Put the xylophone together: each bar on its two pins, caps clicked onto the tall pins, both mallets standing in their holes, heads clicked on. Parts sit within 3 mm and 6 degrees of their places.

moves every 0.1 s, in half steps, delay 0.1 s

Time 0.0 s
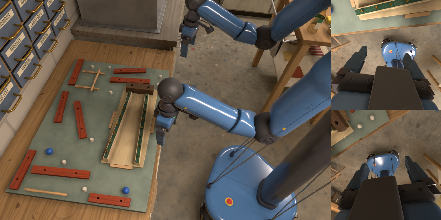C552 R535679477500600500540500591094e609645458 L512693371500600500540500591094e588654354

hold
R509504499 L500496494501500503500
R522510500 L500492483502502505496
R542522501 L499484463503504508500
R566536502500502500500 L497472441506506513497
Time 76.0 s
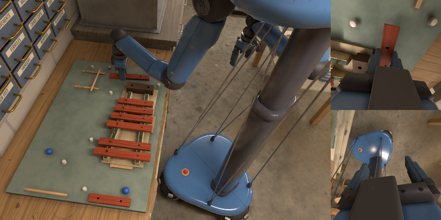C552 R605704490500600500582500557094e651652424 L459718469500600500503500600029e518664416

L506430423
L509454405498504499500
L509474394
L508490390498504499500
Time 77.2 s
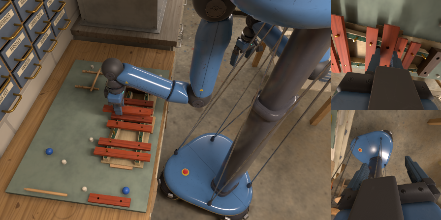C552 R605704489500600500582500557094e651652424 L464706403501600500510499600029e540668398

L508510402497502501500
L505514427497502501500
L504516456
L501512481500502500500
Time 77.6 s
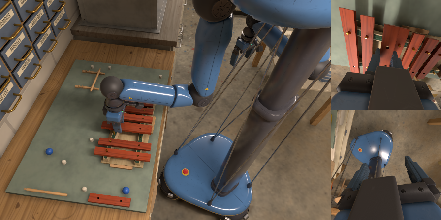C552 R605704489500600500582500557094e651652424 L466709385500600500512500599029e542668399

L500508494
hold
hold
hold
L500502500
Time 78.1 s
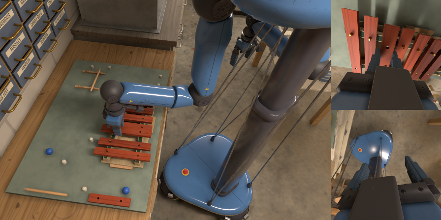C552 R605704490500600500582500557094e651652424 L466710384500600500512500599029e542668400

L500506500
L500508500
L500510500
L500510500
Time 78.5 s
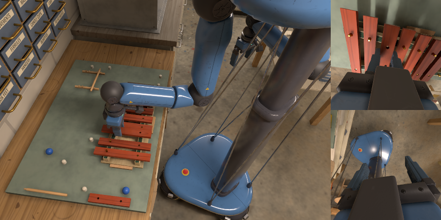C552 R605704490500600500582500557094e651652424 L465712384500600500512500599029e542668400

L502510501
L500508500
L500508500
L500508500500498500500
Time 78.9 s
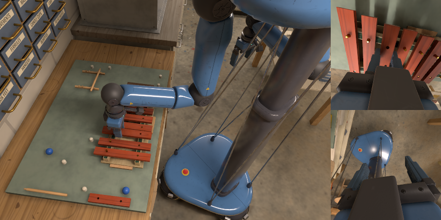C552 R605704490500600500582500557094e651652424 L466714384500600500512500599029e543668400

L500510500
L500510500
L500510500
L500508500
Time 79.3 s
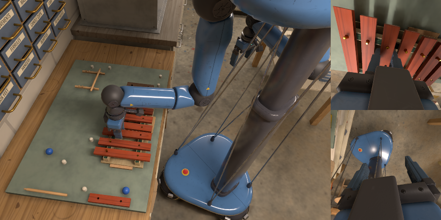C552 R605704490500600500582500557094e651652424 L466716384500600500512500599029e543668400

L500508500
L500508500
hold
hold
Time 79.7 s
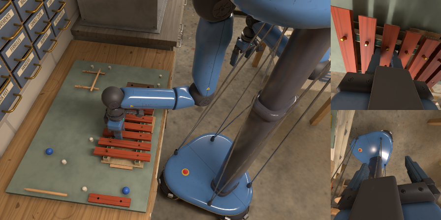C552 R605704490500600500582500557094e651652424 L466718384500600500511500599029e543668400

L500500500500500500510
L500500500500500500505
hold
hold
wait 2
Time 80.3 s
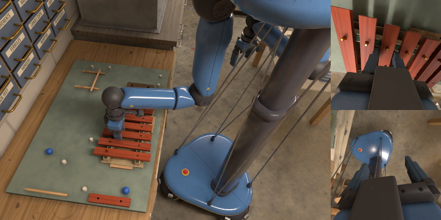C552 R605704489500600500582500557094e651652424 L466718384500600500512500599037e543668400

L500492500
L500476500
L500456489
L500438472
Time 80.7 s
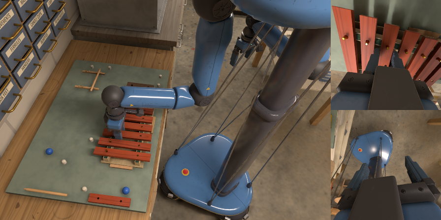C552 R605704490500600500582500557094e651652424 L466714384500600500512500599034e542668400

L499442446500500500503
L496464417
L494490399500500500504
L494512393
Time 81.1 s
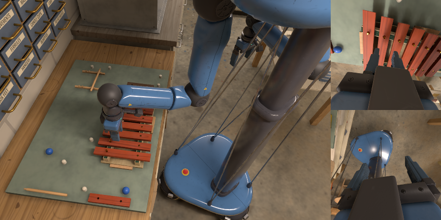C552 R605704490500600500582500557094e651652424 L465704369500600500511500599034e535668398

L496524393
L495530395
L495534395498500499504
L495534395
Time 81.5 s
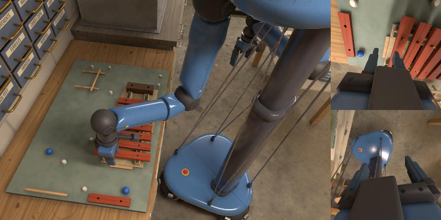C552 R605704489500600500582500557094e651652424 L464709349500600501511499599038e529667393

L497534398
L495536402
L495532419498498499500
L497528447
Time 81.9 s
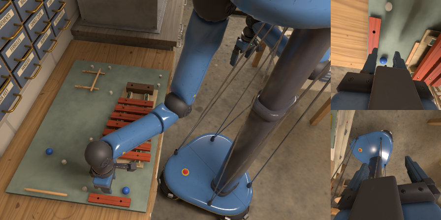C552 R605704490500600500582500557094e651652424 L463716327500600501511499599042e520665382

L499520476498500499503
L498508493
hold
hold
